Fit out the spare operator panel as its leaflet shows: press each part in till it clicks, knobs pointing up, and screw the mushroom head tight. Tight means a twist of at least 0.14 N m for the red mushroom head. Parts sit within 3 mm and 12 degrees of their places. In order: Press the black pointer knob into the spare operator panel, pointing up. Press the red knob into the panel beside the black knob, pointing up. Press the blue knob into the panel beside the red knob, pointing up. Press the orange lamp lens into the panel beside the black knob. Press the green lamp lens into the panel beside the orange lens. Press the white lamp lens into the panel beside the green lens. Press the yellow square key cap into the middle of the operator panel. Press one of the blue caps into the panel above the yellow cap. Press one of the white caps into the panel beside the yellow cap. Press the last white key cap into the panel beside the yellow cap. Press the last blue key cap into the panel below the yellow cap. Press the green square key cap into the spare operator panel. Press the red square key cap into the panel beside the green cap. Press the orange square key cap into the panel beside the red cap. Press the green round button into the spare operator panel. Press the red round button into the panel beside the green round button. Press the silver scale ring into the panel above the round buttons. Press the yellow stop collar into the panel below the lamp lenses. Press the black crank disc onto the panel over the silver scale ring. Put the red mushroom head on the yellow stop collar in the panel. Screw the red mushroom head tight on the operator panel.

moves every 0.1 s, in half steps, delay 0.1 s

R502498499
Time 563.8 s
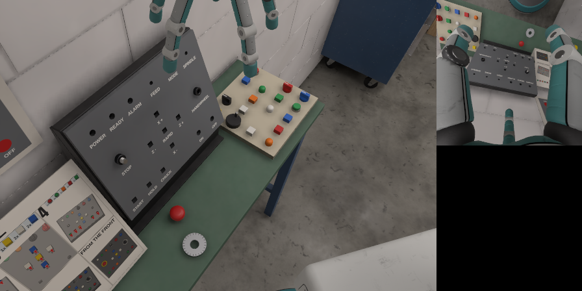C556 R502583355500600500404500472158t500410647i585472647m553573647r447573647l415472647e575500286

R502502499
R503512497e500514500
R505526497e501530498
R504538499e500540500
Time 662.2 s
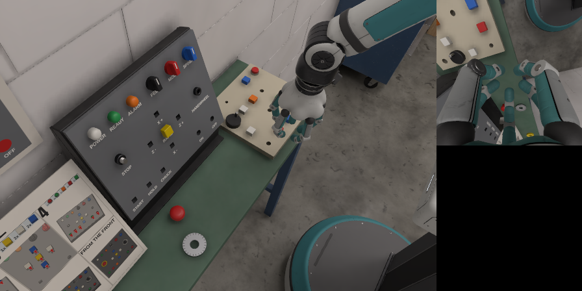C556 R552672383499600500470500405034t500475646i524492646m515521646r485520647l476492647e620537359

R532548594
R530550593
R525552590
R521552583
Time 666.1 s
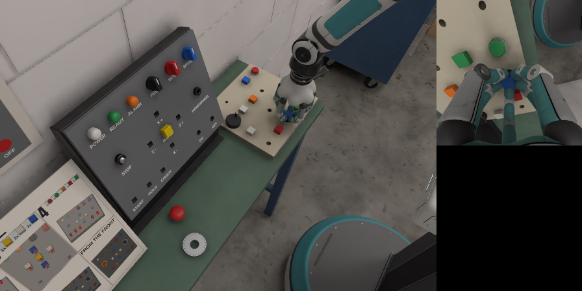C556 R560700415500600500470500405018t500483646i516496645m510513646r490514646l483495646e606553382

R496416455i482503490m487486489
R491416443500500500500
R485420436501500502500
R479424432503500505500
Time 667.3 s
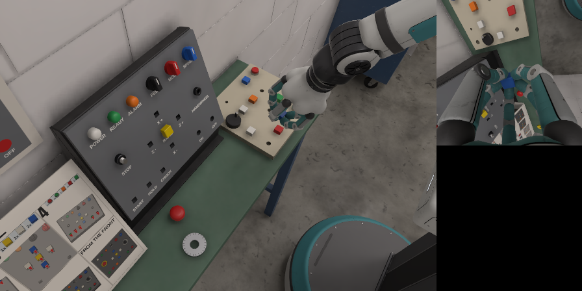C556 R541655377470593523468513406018t500483646i516495645m510513646r490514646l483494646e637531350

R443470457517500528500
R441472459517500528500
R433476463519500528500i482501490m486488490r510483488
R426478467521500531500
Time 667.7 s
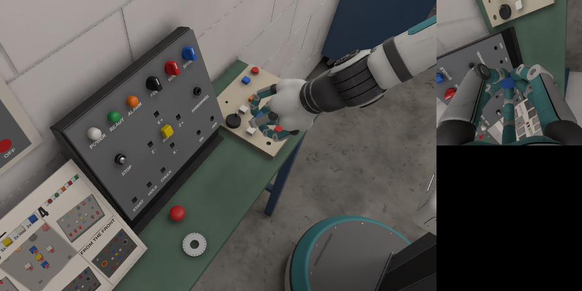C556 R528648367452581535465519408018t500483646i516496645m510513646r490514646l482494646e635532347

R419482471521500531500
R413488476521500531500
R406496486520500533500i483500490m486489490
R403502498521500531500
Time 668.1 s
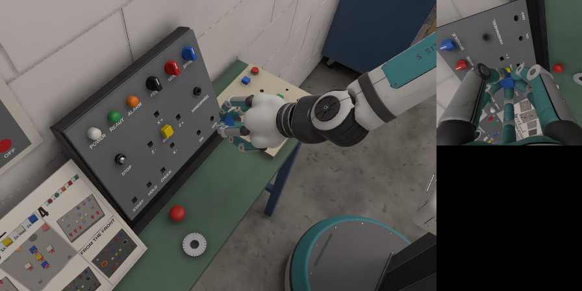C556 R506644360435559547459525412018t500483646i516496645m510513646r490513646l482494647e618538341

R408510510519500528500
R417516521516498523500
R436518528510498515500t500515491i483499491l523507485
R455516529506500510500
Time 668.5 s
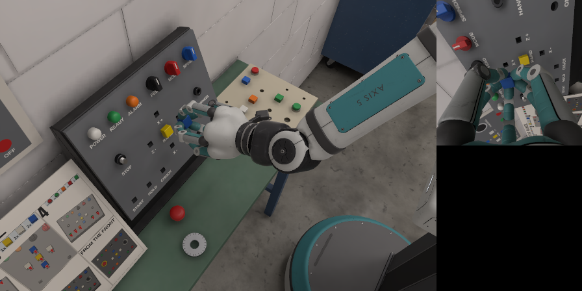C556 R488646361426542553455528415018t500483646i516496645m510513646r490513646l482494647e604546339

R476508520
Rt500514492i484498491m487490491
R503498503
hold
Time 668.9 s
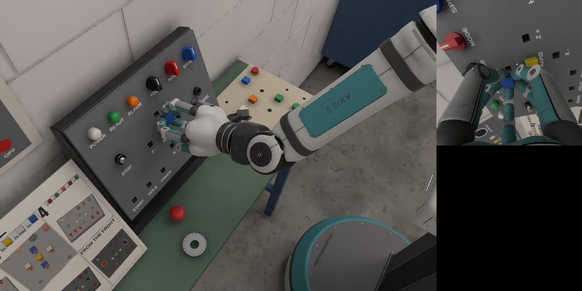C556 R481648365424537554454528416018t500483646i516496645m510513646r490513646l482494647e598550340

hold
R503498503
hold
R503498503
hold
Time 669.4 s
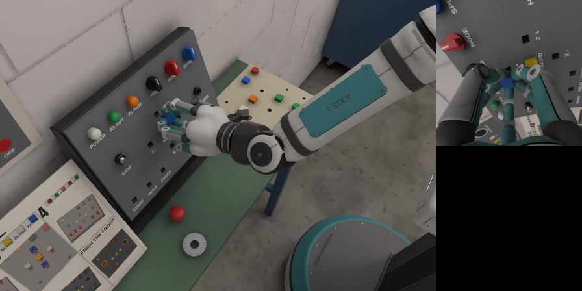C556 R481649365424537554454529416018t500483646i516495645m510513646r490513646l482494647e598550340

Ri484497492m487491492
R504496501
hold
R502498501
R496502505
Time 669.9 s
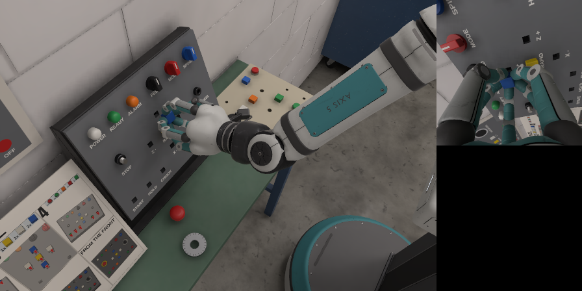C556 R481648366424537554454529416018t500483646i516495645m510513646r490513646l482494647e598550340

R491504510
R489506511
R489504509
R492504508t499515491i484496492m487492492l524507484
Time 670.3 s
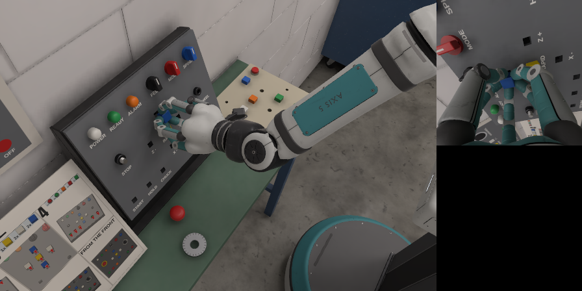C556 R478650367425537554454529416018t500483646i516495645m510513646r490513646l482494647e596552341

R494502507
R493502509
R493502509
R493502509
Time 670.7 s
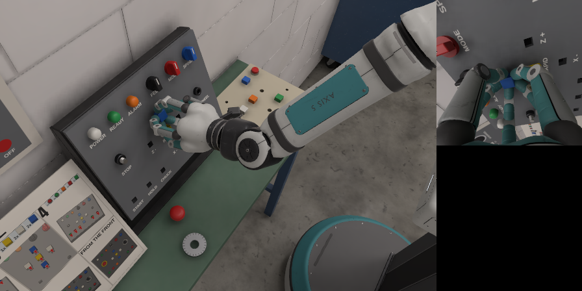C556 R476651369424537554454529416018t500483646i516495645m510513646r490513646l482494646e594553342

R493502509
R496502507
R494502507
R496502507
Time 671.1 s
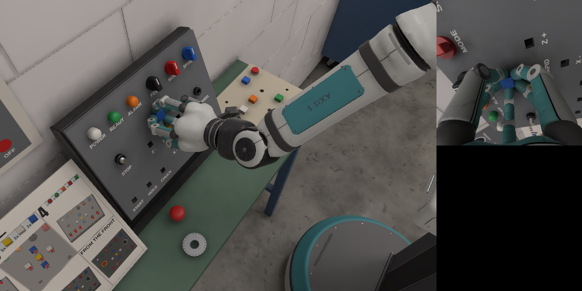C556 R475652369424537554454529416018t500483646i516495645m510513646r490513646l483494646e593555342

hold
Rt499515492i485495493m487493493
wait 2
R501498504
R506496502
hold
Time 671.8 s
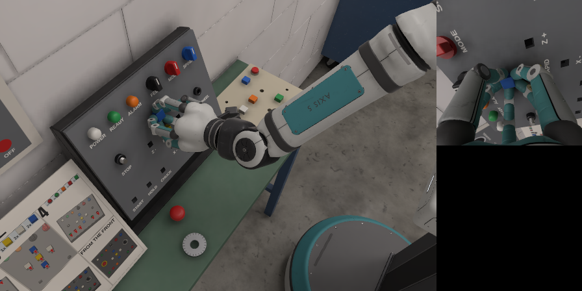C556 R475652369424537554454529416018t500483646i516495646m510513646r490514646l483494646e593554342

hold
Rt499511494i490499495m492494495r506487492l518505490
R503498503t500503499i497499499m497499499r502496498l505501498
Rt500499500i500499500m500501500r500501500l499500500
Ri501499500
Rt500499500m500501500r500500499
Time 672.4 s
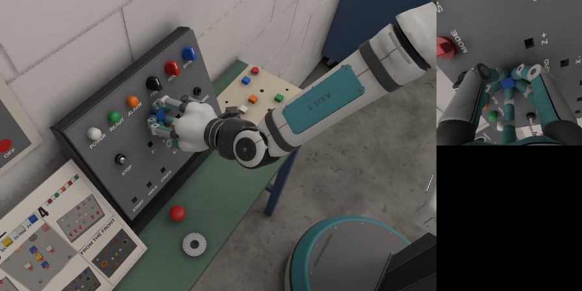C556 R475652369424537554454529416021t500482646i517496646m511514646r489515646l481494647e593554342

Rt500499500i501499500l500499500
Rt500497500i503498500m502503500r498502500l498499500
Rl497498500
hold
R504496499t500498500m501502500
R518490488498500499500t500495500i503499500m503505500r498502500l495498500
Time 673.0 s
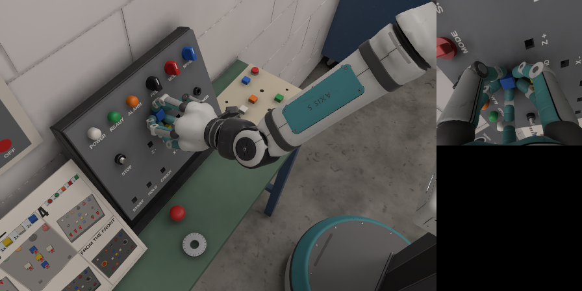C556 R475652370424537554454529416026t500479646i520494646m513517646r488517646l479493646e593554342

R537482477497502497500m502504500r498502500l497499500
R558474470490506493500m501502500r498502500
R572476472483510487500i502499501
R579488485478514483500r499501501
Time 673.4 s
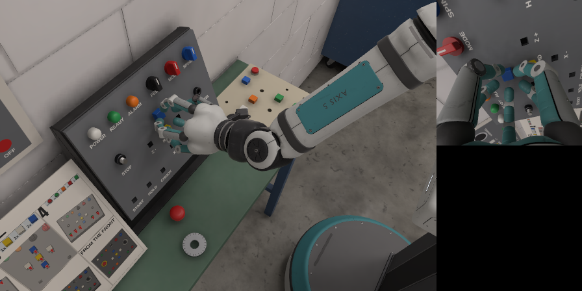C556 R484648365428543554453526416034t500474646i523493646m515520646r486519646l475492646e603547340

R580502503474514480500
R573518520472514480500
R566528533472516480500
R556532538474516480500
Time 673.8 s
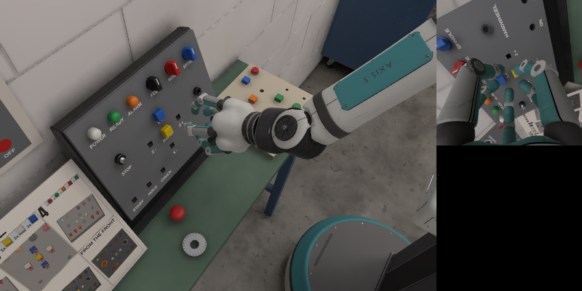C556 R499650365439560551448518417035t500474646i524492647m515520646r485520647l475492646e611541342

R549534539474516480500
R545536539472516480500
R540538542472514480500
R538540544474514480500
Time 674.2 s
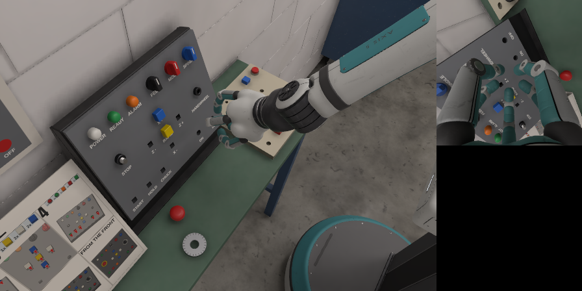C556 R510658373454577544440510421035t500474646i524492647m515520646r485520647l475492646e613540347

R536542543474516480500
R536542543474516480500
R533542545474514480500
R533546546474514480500
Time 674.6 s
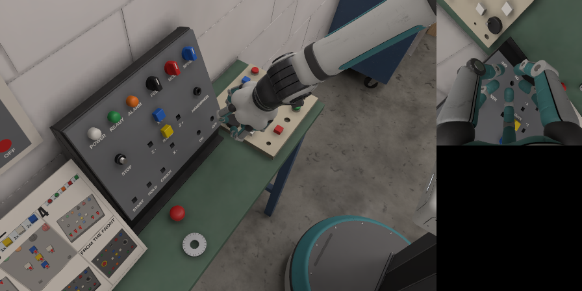C556 R519669384473592530432504427035t500474646i524492647m515520646r485520647l475492646e609543355

R532550548472514480500
R534552551472514480500
R534556551474514482500
R532558548478514483500
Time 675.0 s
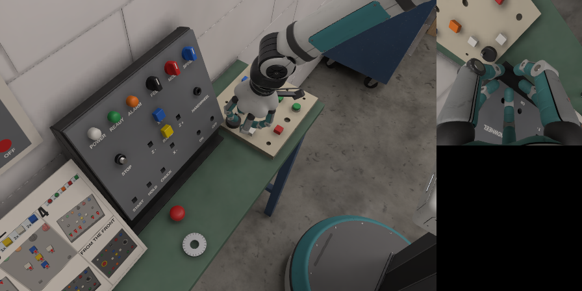C556 R525679393488598515425501434035t500474646i524492647m515520646r485520647l475492646e603547362

R527558545481512484500
R520550533486508490500
R515538521493504496500
R509520511
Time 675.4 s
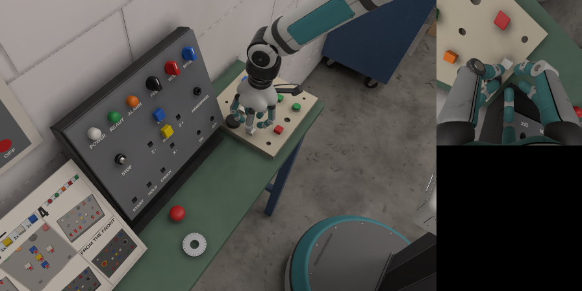C556 R531693402500600500420500441035t500474646i524492647m515520646r485520647l475492646e596557374

hold
hold
hold
hold
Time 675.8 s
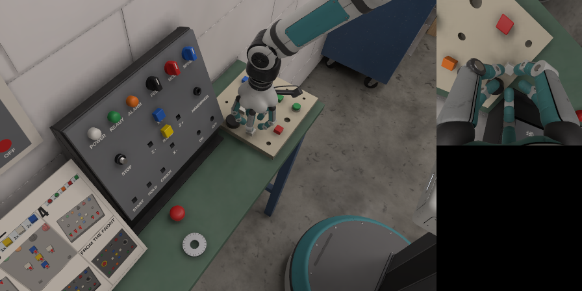C556 R531695403500600500420500441035t500474646i524492647m515520646r485520647l475492646e595558374

hold
R502498499
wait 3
R502514501
R502530501
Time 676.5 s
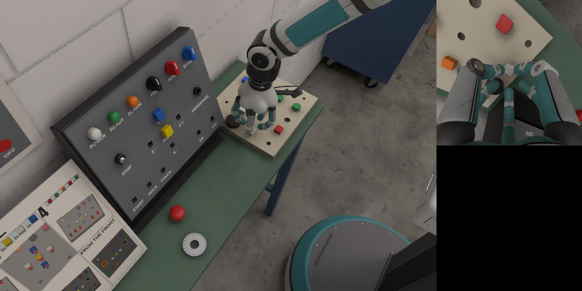C556 R531695403500600500420500441035t500474646i524492647m515520646r485520647l475492646e595558374

R502538501
R502538501
R504528499
R504516499
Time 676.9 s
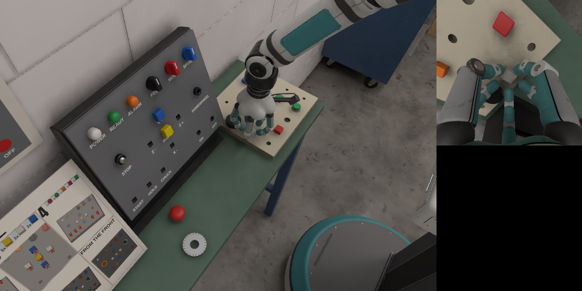C556 R531703403500600500420500441035t500474646i524492647m515520646r485520647l475492646e592562375

R502506501
hold
hold
hold
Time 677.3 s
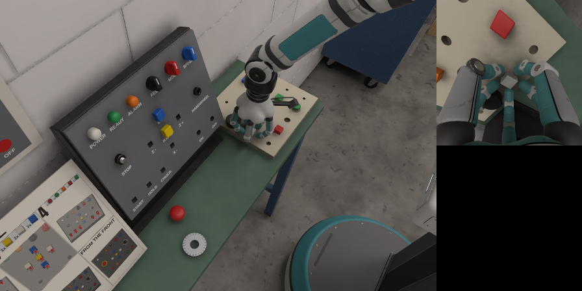C556 R531705403500600500420500441035t500474646i524492647m515520646r485520647l475492646e590564376

Rt500502501i496501500m499498501r503497500l502501501
Rt500506501i493502500m497495501r504495500l506502501
Rt500509500i495502500m495493500l509503500
Rt500506500i494502500m496495500r504495500l506502500
Rt500506499i494502499m496495499r504495499l506502499
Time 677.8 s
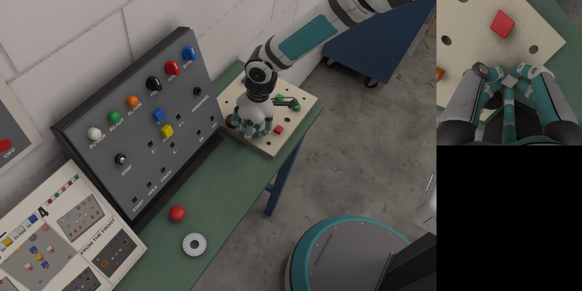C556 R531705403500600500420500441023t500481647i519494647m512516647r488516647l481494647e590564376

Rt500503498i494502497m497496497r504495497l506502497
Rt500509495i486504492m492489492r508489492l514504492
Rt500514492i480506487m488483487r513483487l521506487
Rt500514491i479506486r513484487l520506487
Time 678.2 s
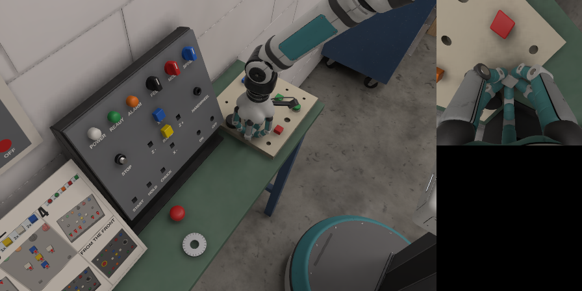C556 R531705403500600500420500441019t500482646i518494647m510514646r489514646l483495647e590564376

Rt500514492
Rl519505488
Rr512486489l518504489
hold
R502486499
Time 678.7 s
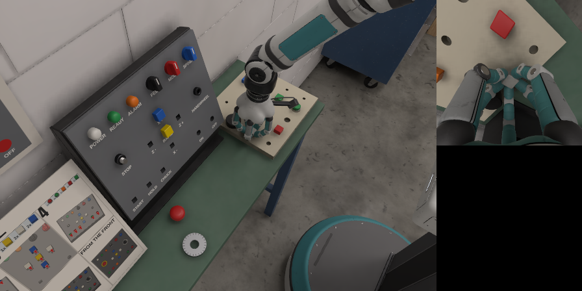C556 R531705403500600500420500441018t500483646i518495646m510514646r490513646l484495646e590564376

R502468499
R498446493501500502500
R489430480504500507500
R482420468509500513500m489483488r513486489l519503489
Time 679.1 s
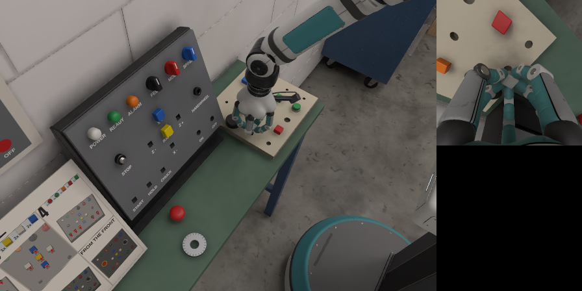C556 R530695400497600502420499441018t500483646i518495646m510514646r490513646l484495646e595557372

R476416460514500518500
R471414457518500524500
R470418452519500528500
R470424450519500528500
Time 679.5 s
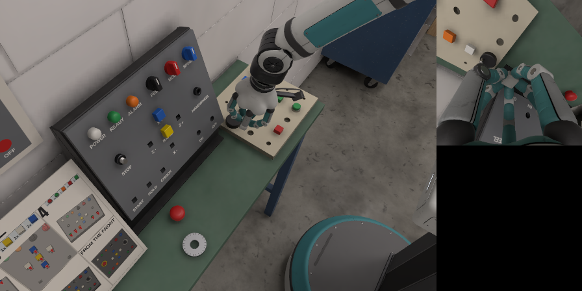C556 R524679393483598512420494440018t500483646i518495646m510514646r490513646l484495646e603548364

R470428452519500528500
R468434452519500528500m490483488r513487489l519502489
R470442452518500526500
R471448455518500526500
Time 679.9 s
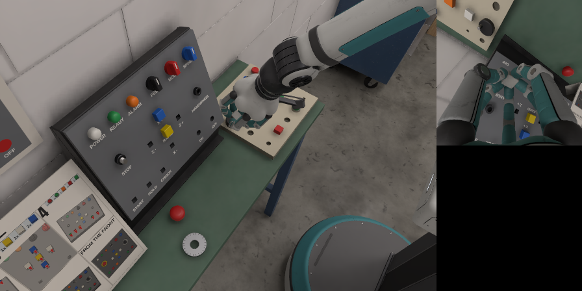C556 R515662381461588528423485438018t500483646i518494646m510513646r490513646l484495646e615539353

R471452457518500526500
R467454454518500526500
R462456448520500526500r513488490l518501490
R456458442519500528500
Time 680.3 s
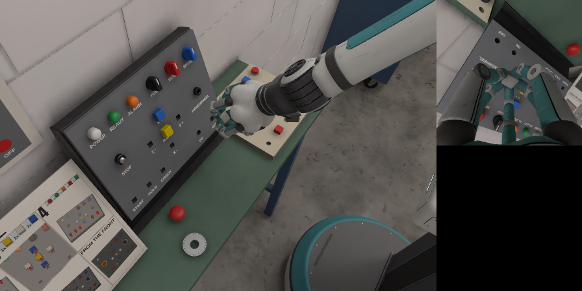C556 R508654372448577537426480436018t500483646i518494646m510513646r490513646l484495646e617538348

R449466438521500531500
R441478434521500531500
R435500436519500530500
R433522444519500528500
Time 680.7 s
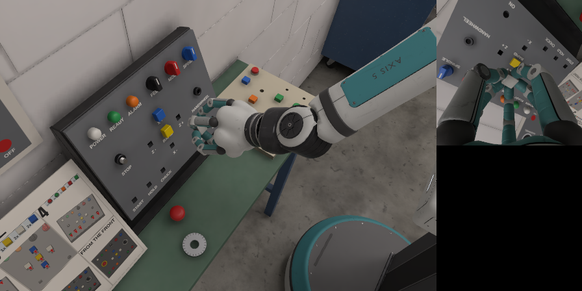C556 R495647358433557548430475433018t500483646i518494646m510513646r490513646l484495646e612540341

R435540463516500523500t500514492i478506486r513489491l518500490
R442548484513500520500
R457542505508500515500
R471530515504500507500
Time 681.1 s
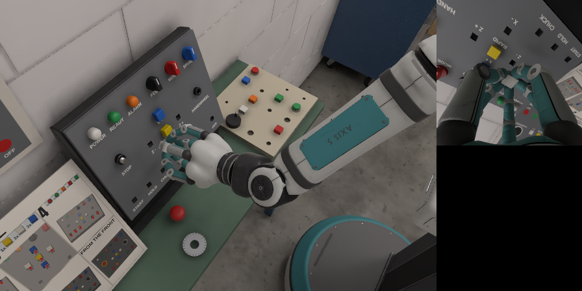C556 R481656351425540553435472430018t500483646i518494646m510513646r490513646l484495646e596553334

R486514513
Rr513490491l518499491
hold
hold
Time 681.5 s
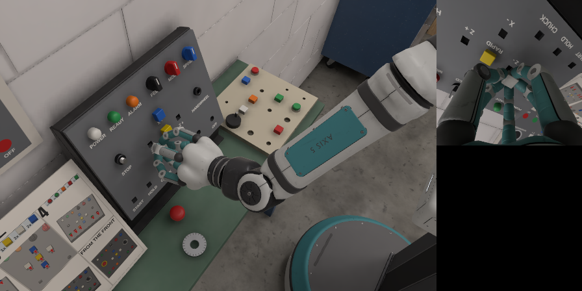C556 R478659353425538554435471430018t500483646i518494646m510513646r490513646l484495646e591558333

R496500507
R489504511
R486506513
R489504511502498501500t500515491i477506485r514491491l517498490
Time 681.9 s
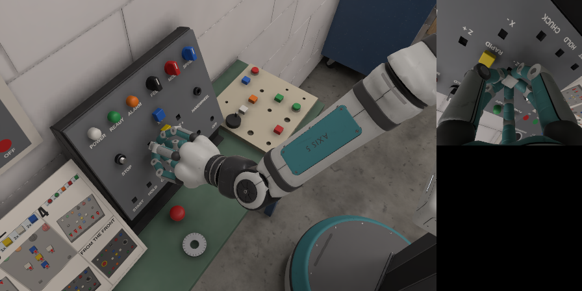C556 R476660354425538554435471430018t500483646i518494646m510513646r490513646l484495646e590559334

R491502510
R493502509
R494502507
R494502507
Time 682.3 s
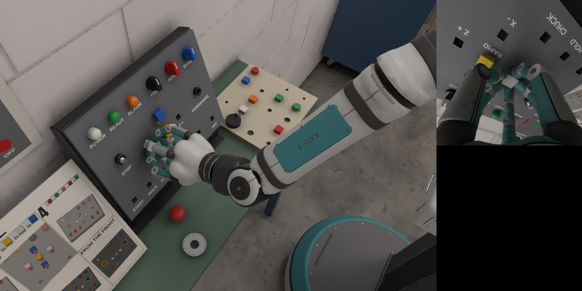C556 R473661356424537553436472429017t500483646i518494646m510513646r490513646l484495645e588561335

R492502508t501514492m491483489r513492492l517497492
R492502508
R496502505
R495502505
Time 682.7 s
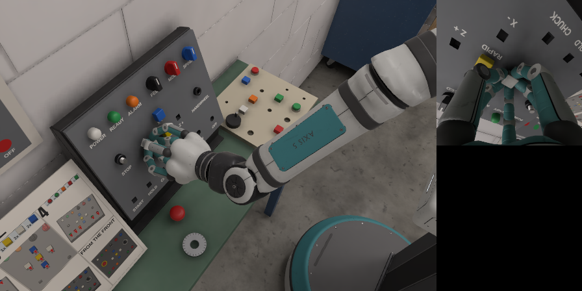C556 R471662357424537554436472429018t500483646i518494646m510513646r490513646l484495646e586562336

hold
hold
R499500502
R504498499
hold
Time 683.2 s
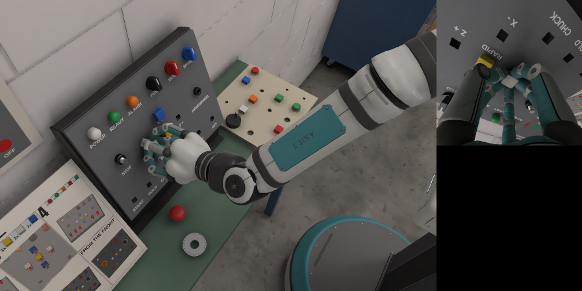C556 R471661357424538554436472429018t500483646i518494646m510513646r490513646l484495646e586562335

R504498499
Rt501515491r513493493l517496491
hold
Rt501511494i482505489m493487492r509494495l513497494
Rt500504498i494502497m498495498r504498498l505499498
R502500501t500499500i501500500m501500500r500500499l499500500
Rr500501500
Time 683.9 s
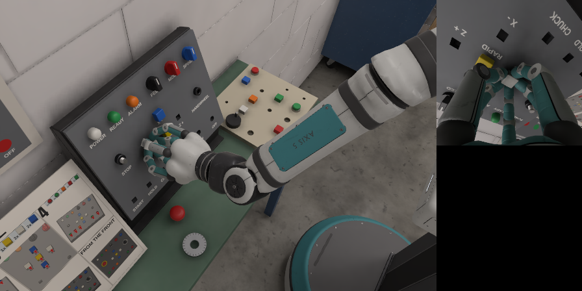C556 R471661357424537554436472429020t500481646i519494646m511514646r489513646l483495646e587562335

Rm501501500
Rt500499500i501500500r500501500l500499500
Rt500497500i503499500m502502500r499503500l498498500
Rm502502499r499503499
R506496500t500499499i501500499m500501499r500502499l499498499
R519488491498500499500t500496500i503499500m502503500r498504500l495497500
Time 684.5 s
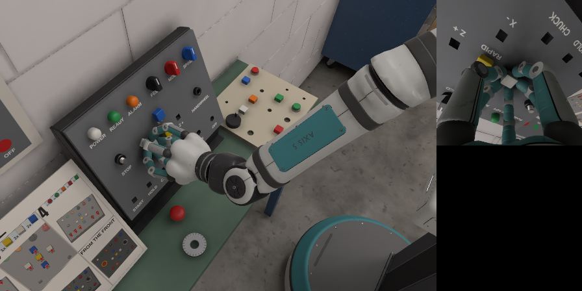C556 R471662357424537553436472429026t500478646i522493646m513516646r487516646l481494646e587562335

R537480479497500497500m502504501l494497500
R558472470493498488500r498503501
R573468470489494478500r499502501l498500501
R580470481487492473500
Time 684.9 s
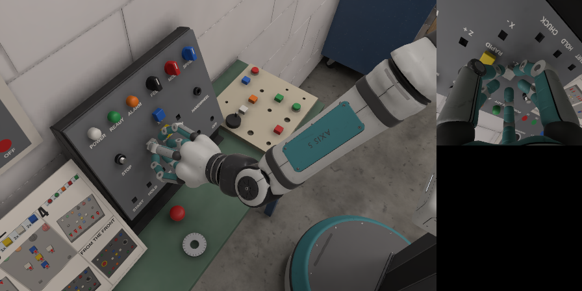C556 R481658352426544551435473429033t500475646i524492646m514519646r485519646l475491646e596552335

R585478494486492469500
R582488510484494467500
R575494521482494468500
R566500531484492469500
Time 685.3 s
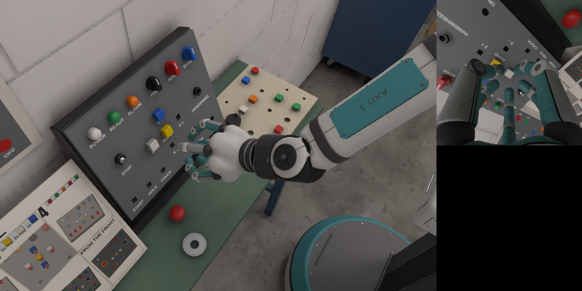C556 R498655351436565541434481428034t500475646i524492646m514520646r485520647l475492647e611541340

R558504537486492469500
R549508539485494471500
R543510541486494475500
R538510544488494476500
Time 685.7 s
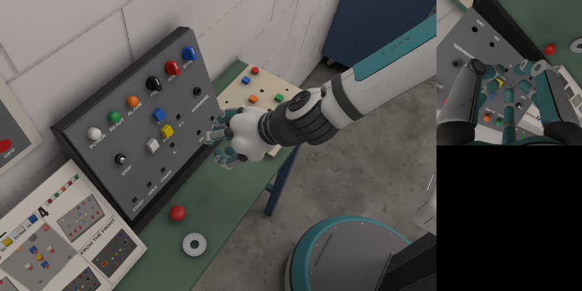C556 R509657358448580531434486426034t500475646i524492646m514520646r485520647l475492647e617538344

R533512545489494474500
R533516546487494473500
R533520553485492473500
R531522560485492471500
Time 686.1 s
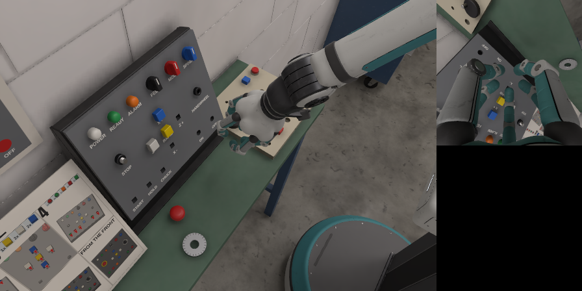C556 R517660367463590521435492424034t500475646i524492646m514520646r485520647l475492647e618537349

R529528566484492469500
R528532572484490469500
R524536579484490469500
R522542585486492469500
